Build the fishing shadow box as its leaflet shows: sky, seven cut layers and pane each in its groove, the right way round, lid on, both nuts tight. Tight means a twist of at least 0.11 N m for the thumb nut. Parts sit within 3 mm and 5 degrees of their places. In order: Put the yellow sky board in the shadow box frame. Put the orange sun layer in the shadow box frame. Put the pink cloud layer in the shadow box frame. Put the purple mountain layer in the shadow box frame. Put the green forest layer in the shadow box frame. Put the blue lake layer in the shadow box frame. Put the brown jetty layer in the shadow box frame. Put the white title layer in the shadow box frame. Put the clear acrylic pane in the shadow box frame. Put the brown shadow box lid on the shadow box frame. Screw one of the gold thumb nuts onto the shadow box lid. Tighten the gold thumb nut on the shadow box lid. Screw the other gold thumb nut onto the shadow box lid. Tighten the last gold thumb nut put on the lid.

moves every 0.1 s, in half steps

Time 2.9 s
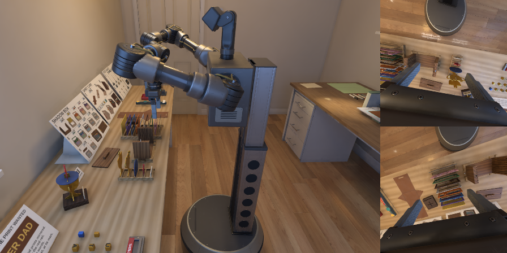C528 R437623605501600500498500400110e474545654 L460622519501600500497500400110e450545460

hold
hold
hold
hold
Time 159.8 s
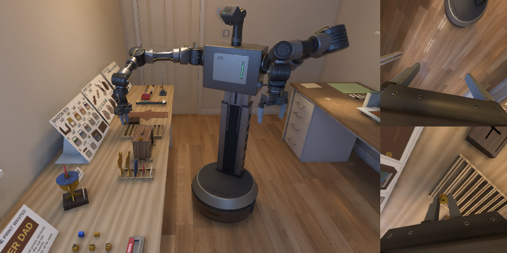C528 R396678594500600500560500580021e416579645 L593618492501600500591499541110e650534512

R500498508
hold
hold
L499502498
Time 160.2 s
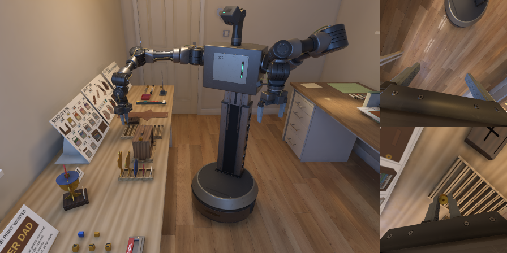C528 R396678596500600500560500580021e416579646 L593617493501600500591499541110e649534512

hold
hold
hold
R505478497500468500500 B500500500
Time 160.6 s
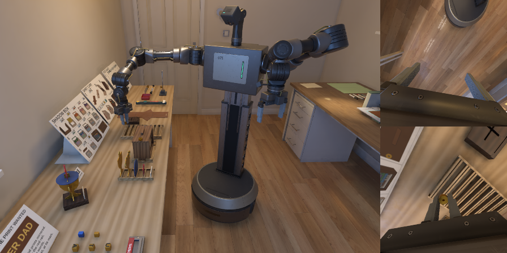C528 R396677595500600500559500580021e416579645 L593617493501600500591499541110e649534512

R512460491500436500500
R524448481500416500500
R533454477500412500500
R540460471500410500500
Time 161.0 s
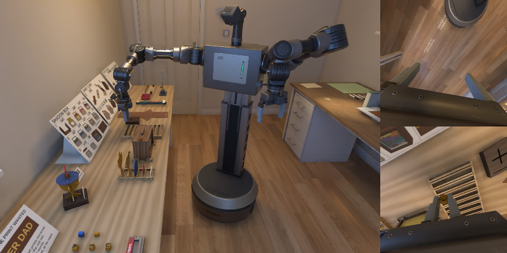C528 R401668592500600500506500600021e416575645 L593618493501600500591499541110e649534512

R543468468500410500500e504472476
R545472468502410499500e505470472
R547472465500408500500e506472469
R547472465500408500500e507474471
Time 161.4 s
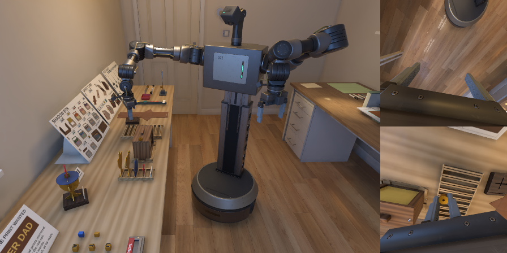C528 R410663585500600500447500585021e417569641 L593618493501600500591499541110e649534512

R549472465500408500500
R549474467500408500500
R547476465500408500500
R547474465500408500500
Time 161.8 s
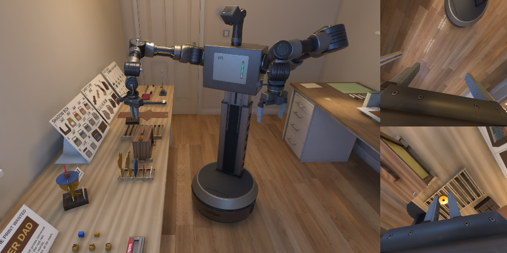C528 R419658578500600500407500537021e419565635 L593617493501600500591499541110e649534512

R547474465500408500500e513472463
R549476465500410500500e515468463
R549480465502410499500
R549488465502412499500
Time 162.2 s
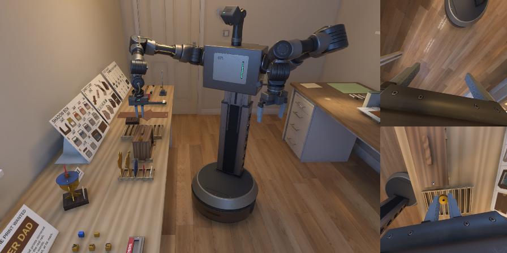C528 R429653571499600500403500476021e422559627 L593617493501600500591499541110e649534512

R545500466499414498500
R533516475499426498500
R517526487499442498500e502518483
R505520497500466500500e497522495
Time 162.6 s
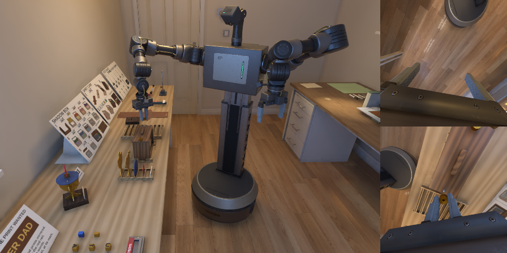C528 R435656566500600500424500435021e424559620 L593618493501600500591499541110e649534512

R500508500
hold
hold
hold
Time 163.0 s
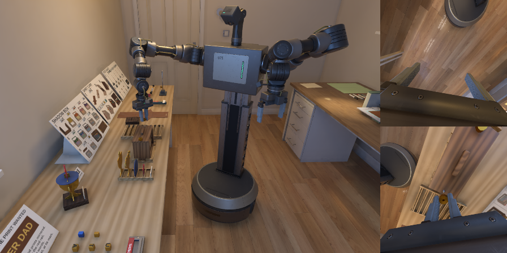C528 R434657566500600500426500433021e423561620 L593617493501600500591499541110e649534512

R500514500
R499528498
R499534498
R499528498
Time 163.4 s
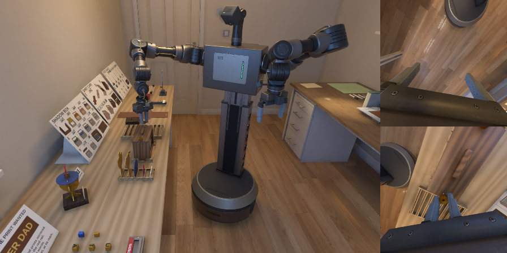C528 R434662566500600500426500433021e423563619 L593617493501600500591499541110e649534512

R500520500
R502512501
R502508499
R500508500
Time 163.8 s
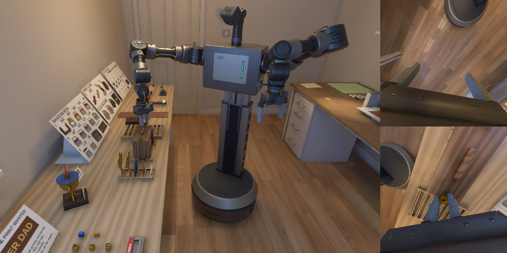C528 R435664566500600500426500433021e423565618 L593617493501600500591499541110e649534512

hold
hold
hold
hold
